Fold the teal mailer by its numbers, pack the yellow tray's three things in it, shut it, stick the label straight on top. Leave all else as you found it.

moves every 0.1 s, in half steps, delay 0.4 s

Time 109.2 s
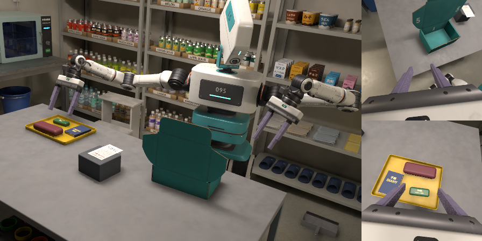C523 R366665647478586453409500543110e440638714 L589640552455587479430480568060e684603598

R500504500
R504524500
R510544500500498500500
R508546500
R504540500e508518504
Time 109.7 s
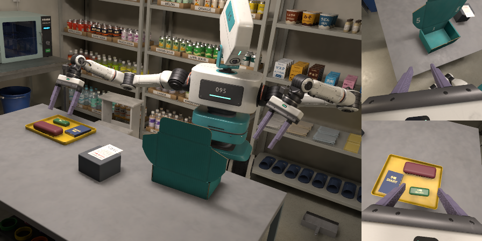C523 R366665647478586453410500543110e440638714 L589640552455587479430480568060e684603598

R502536500e506516502
R500530500e506514502
R500516500e502504502
R500504500
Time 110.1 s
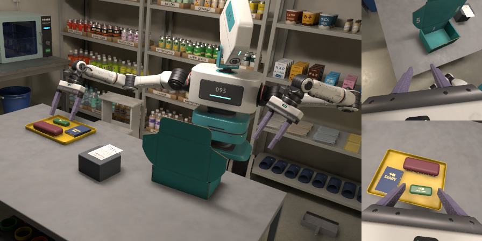C523 R367675647479586453409500542110e442642716 L589640552455587479430480568060e684603598

hold
R500500500500500500496
hold
hold
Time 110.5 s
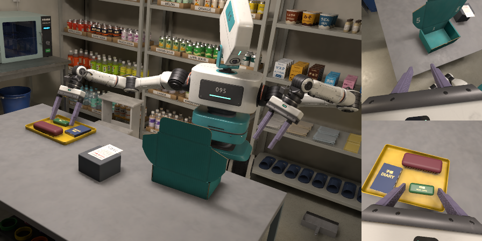C523 R367679647479586453409500542110e443643717 L589640552455587479430480568060e684603598

R500500500500500500496
hold
R500500500500500500496
hold
R500500500500500500496
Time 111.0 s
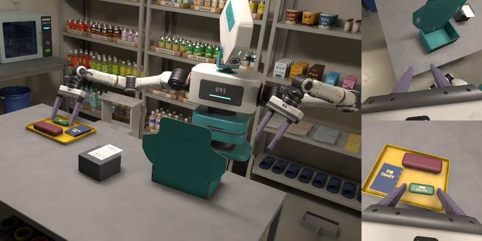C523 R367679647479586453409500542103e443643717 L589640552455587479430480568060e684603598

hold
R500500500500500500496
hold
R500500500500500500496
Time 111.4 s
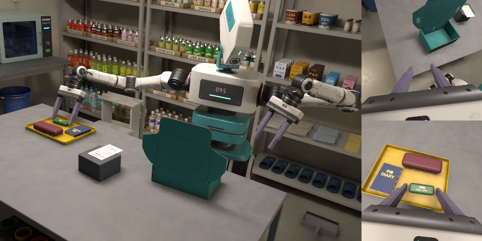C523 R367679647479586453409500542095e443643717 L589640552455587479430480568060e684603598

hold
R500500500500500500496
hold
R500500500500500500496
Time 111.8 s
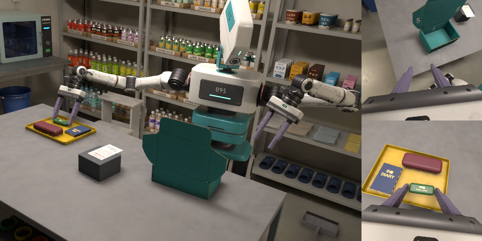C523 R367679647479586453409500542087e443643717 L589640552455587479430480568060e684603598

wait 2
R500494500
R500466500
R500440500
R502454500
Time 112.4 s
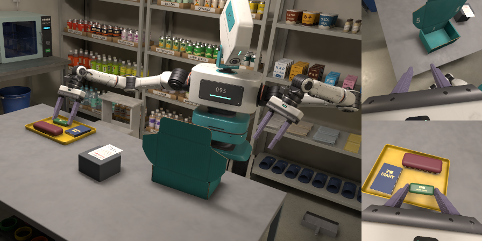C523 R367679647479586453409500542085e443643717 L589640552455587479430480568060e684603598

hold
hold
hold
R540492471e506516502
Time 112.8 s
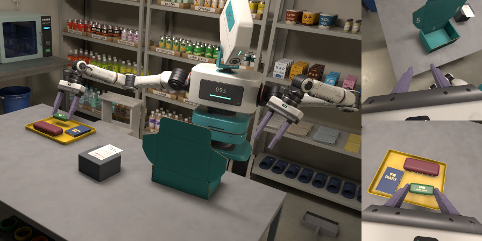C523 R368670647479586453409500542085e441640716 L589640552455587479430480568060e684603598

R583488443e512524506
R601486433e512518508
R603486431500498498500e504504504
R603488431e498500498
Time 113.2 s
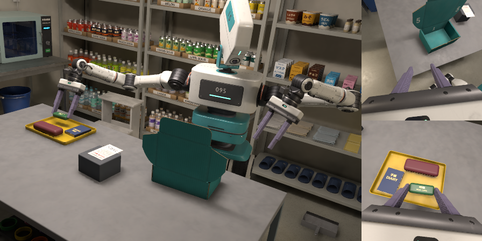C523 R371669645479586453409500542085e442641716 L589640552455587479430480568060e684603598

R601488431e492492492
R601486433e488484490
R601486433e482474484
R601486431e476466478
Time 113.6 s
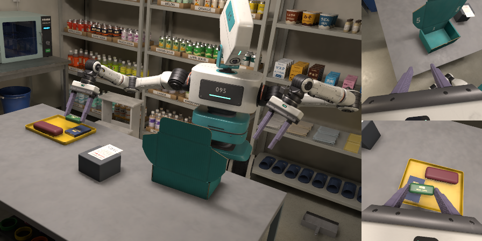C523 R390667632478586454409499542085e443643717 L589640552455587479430480568060e684603598

R601486431e470450468
R601486431
R601486431
R601488433
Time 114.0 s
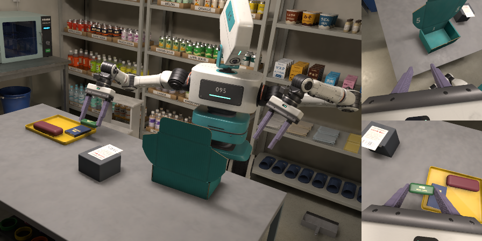C523 R414663615478586453409500542085e439638713 L589640552455587479430480568060e684603598

R601488433
R601488431
R601486431
R601484431
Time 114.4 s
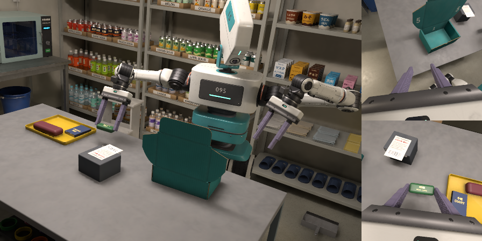C523 R436660600478586454409499542085e432620702 L589640552455587479430480568060e684603598

R601484431e526414386
R601486431e540422385
R599486431e550436387
R597488431e558450391
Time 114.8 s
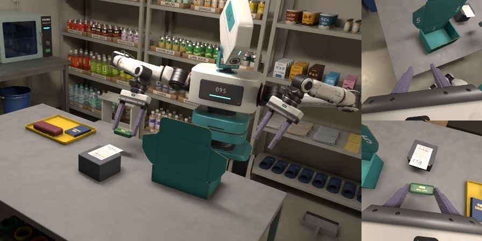C523 R458658585478586454409500542085e431599679 L589640552455587479430480568060e684603598

R595488433e563460399
R589492431e565472407
R581496427e567484415
R571500425e565494423
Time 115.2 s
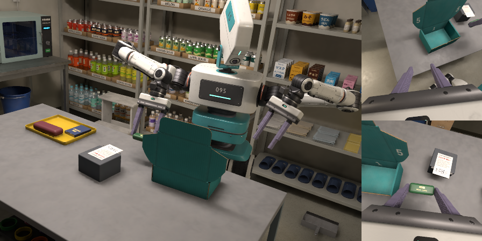C523 R479655570478586454409500542085e442584653 L589640552455587479430480568060e684603598

R565502425e565502431
R563504425e565508435
R563504425e567512439
R561508427e567516445
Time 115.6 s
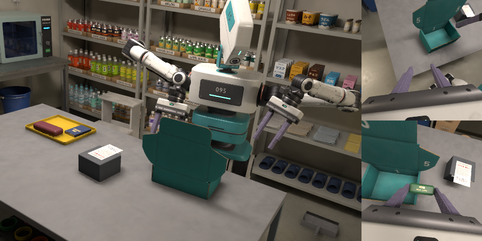C523 R497654554479586454409500542085e457580633 L589640552455587479430480568060e684603598

R555520433
R535542456
R512564480
R500574494
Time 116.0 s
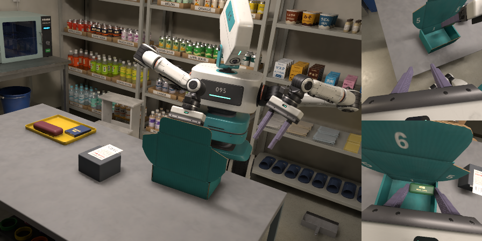C523 R510655539479586454409500542085e468582622 L589640552455587479430480568060e684603598

R500572498
R498554500
R498534500
R498524500
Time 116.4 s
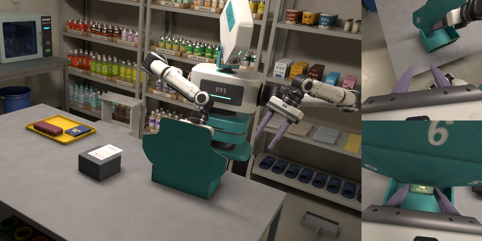C523 R516666531479586453409500542085e478588613 L589640552455587479430480568060e684603598

R500520500
R500512500
hold
hold
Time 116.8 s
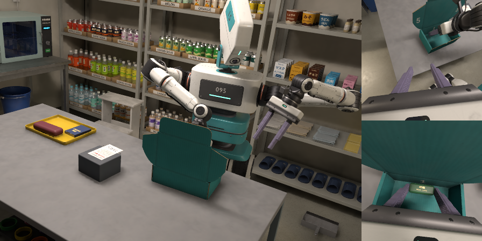C523 R516677531479586453409500541085e478594611 L589640552455587479430480568060e684603598

R500498500500500500510
R500498500500500500509
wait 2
R498494500
R498460500
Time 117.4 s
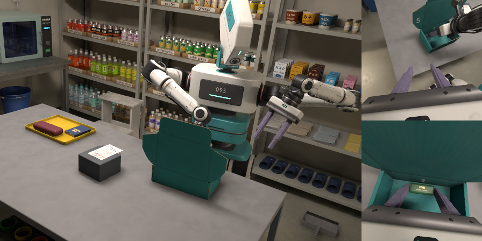C523 R516679531479586453409500541085e478595610 L589640552455587479430480568060e684603598

R500424500e498460518
R500406500e500452522
R496410506500496500496
R474440532504476500500
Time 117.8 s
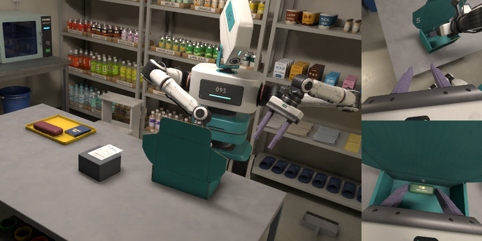C523 R516677531479586453409500541095e478594611 L589640552455587479430480568060e684603598

R451474559508454500496
R439488573508442500500
R439490577508440500496
R439490579510442500500
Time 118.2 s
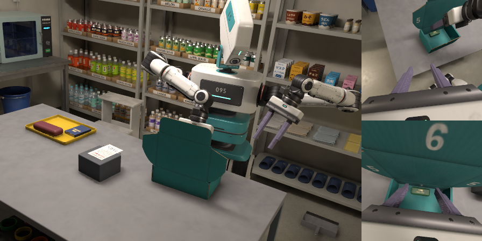C523 R516660532480586453408501540090e477586615 L589640552455587479430480568060e684603598

R435490579510444500496
R423492579508456500500
R413496579508474500496e443530595
R401502569506502500500e457522593
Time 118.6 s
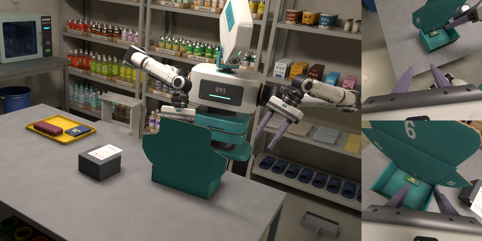C523 R502655548501588453400499496082e449588637 L589640552454586479430480568060e684603598

R393506559506530500496
R389510550504550500500
R389512544502558500500
R391512545502560500500
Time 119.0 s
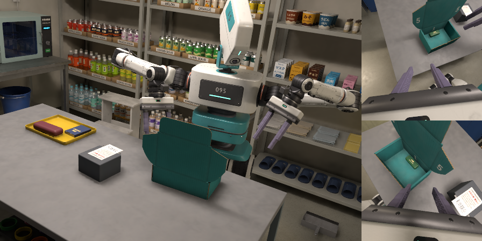C523 R485653565512591459404500470074e435595659 L589640552454586479430480568060e684603598

R391512545502560502500
R391510545502558502500e493520546
R391508547502558500500e497514540
R391510547502558500500
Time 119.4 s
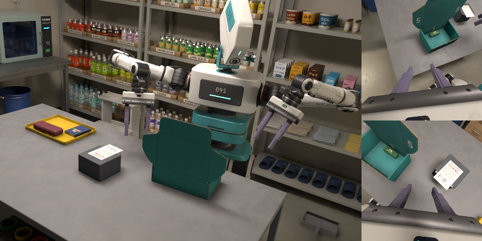C523 R464654575500591458400501501070e432600671 L589640552454586479430480568060e684603598

R393510547500558502500
R393510549500558502500
R393510549502558502500
R395510549502558502500
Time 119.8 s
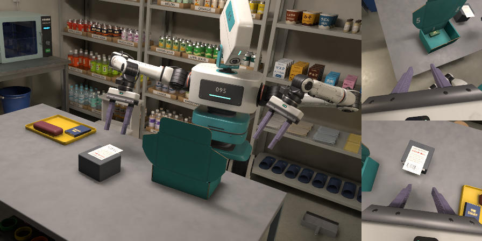C523 R438657587481592464413501549070e430606684 L589640552455586479430480568060e684603598

R395510551502560502500
R397508551500558500500
R397508549500558500500e500496494
R397508551500558502500e500488488
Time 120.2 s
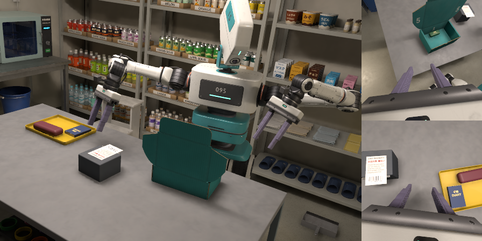C523 R414659598467592477443501582070e430610688 L589640552455587479430480568060e684603598

R399508549502558502500
R399510549502558502500
R399510549500558502500
R401508549500558502500
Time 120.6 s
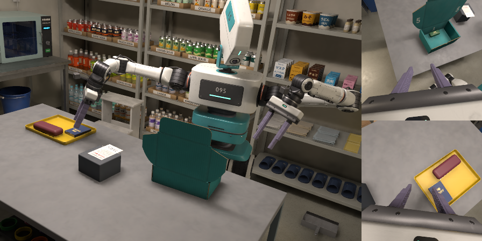C523 R392661609461592493484501599070e430609687 L589640552455587479430480568060e684603598

R409506545500552502500
R444504525500532502500
hold
R498498498
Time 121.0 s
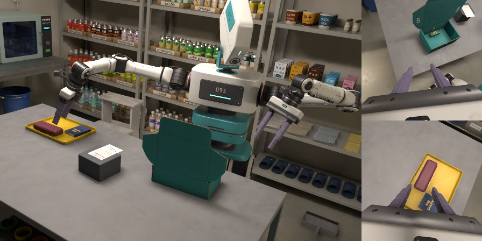C523 R370663621462592511529500596070e430607678 L589640552455587479430480568060e684603598

hold
hold
hold
hold
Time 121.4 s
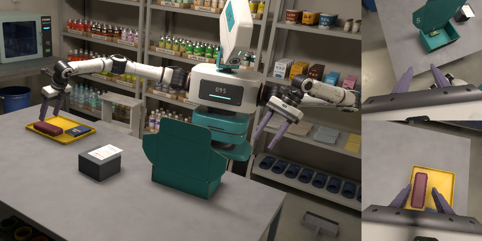C523 R360664626465592519548500588070e430606672 L589640552455587479430480568060e684603598

R502526498
R502548498500502500500
R500550498
R500542498
R502536500
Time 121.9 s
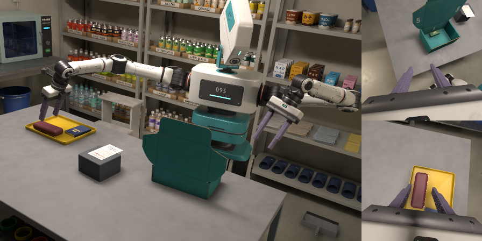C523 R360664626465592519547500588070e430606672 L589640552455587479430480568060e684603598

R502530500
R500516500e500498498
hold
R500498498
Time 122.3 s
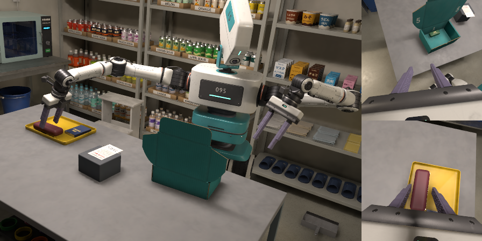C523 R360675625465592519548500588070e429610672 L589640552455587479430480568060e684603598

R500500500500500500496
hold
hold
hold
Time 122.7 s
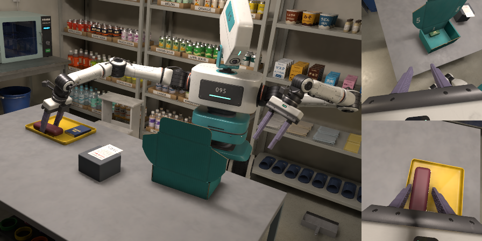C523 R360678625465592519548500588070e429610672 L589640552455587479430480568060e684603598

R500500500500500500496
hold
R500500500500500500496
hold
R500500500500500500496
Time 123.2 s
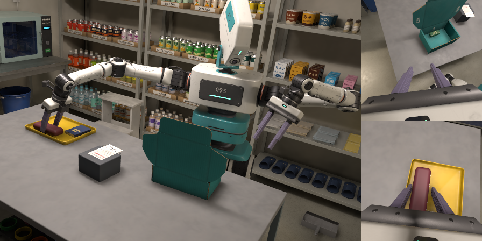C523 R360678625465592519548500588062e430610672 L589640552455587479430480568060e684603598

hold
R500500500500500500496
hold
R500496500
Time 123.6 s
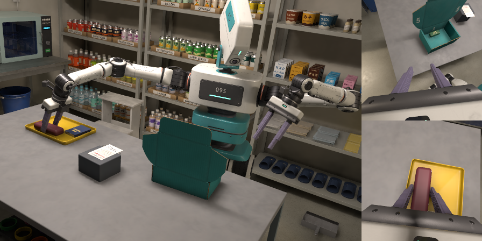C523 R360678625465592519548500588056e430610672 L589640552455587479430480568060e684603598

R500466500
R500440500
R502454500
R500482500
hold
R500500500
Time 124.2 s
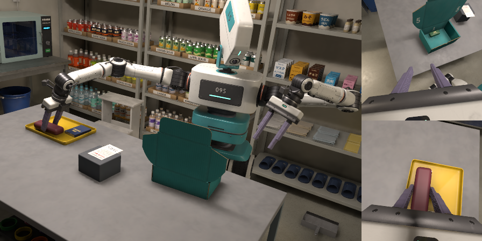C523 R360673625465592519548500588056e430608672 L589640552455587479430480568060e684603598

hold
R506498496500496502500
R536490480500478502500
R573480463500458500500
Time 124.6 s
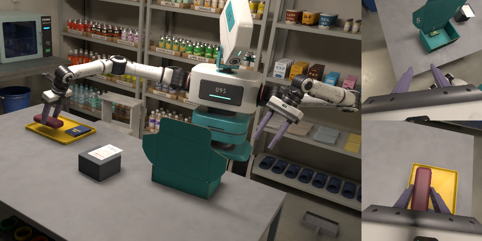C523 R360669625465592519548500588056e430607672 L589640552455587479430480568060e684603598

R589476455500450498500
R591478455502448498500
R593478455502448498500
R593476455500446498500
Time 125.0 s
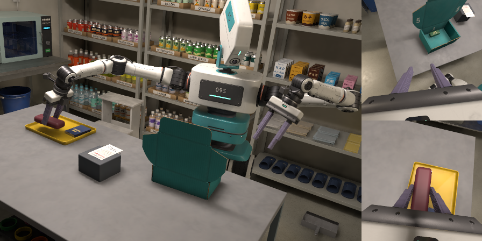C523 R363669624462591516541500591056e430608676 L589640552455587479430480568060e684603598

R593476453500446498500e502496518
R593478453500448498500
R595478453500448498500
R595478455500446498500
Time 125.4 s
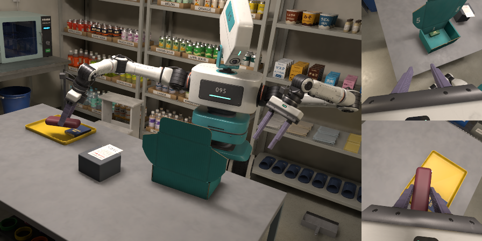C523 R383663613459591502503500600056e429609685 L589640552455587479430480568060e684603598

R595476455500446498500
R595476455500448500500
R597478455500448500500e502480484
R597480455500448498500e502478482
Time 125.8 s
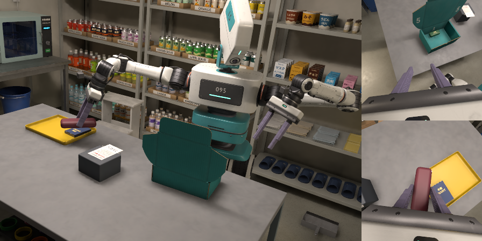C523 R403658603462591485464500593056e430609687 L589640552455587479430480568060e684603598

R595482455500448498500e502480476
R597488457500446498500e504478472
R597492457500446500500
R597494457500448500500
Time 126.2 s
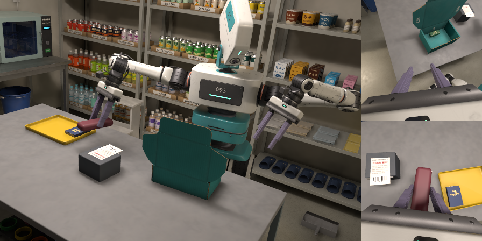C523 R424653593470591471430499571056e430606685 L589640552455587479430480568060e684603598

R599498459500448498500
R597500459500448498500
R597500461498448498500e511480454
R597500461498448498500e515478450
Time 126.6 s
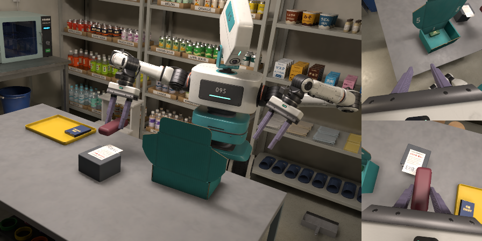C523 R448650582486591462406499533056e431600676 L589640552455587479430480568060e684603598

R597500461500448500500
R597500461500448500500
R595502459500448498500
R593504457498446498500
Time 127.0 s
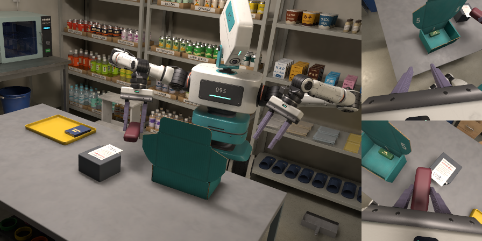C523 R469650573502591460400500494056e433596665 L589640552455587479430480568060e684603598

R591508455498448500500e533498428
R591510453498448500500e541500423
R589510453500448500500
R585512455500450500500
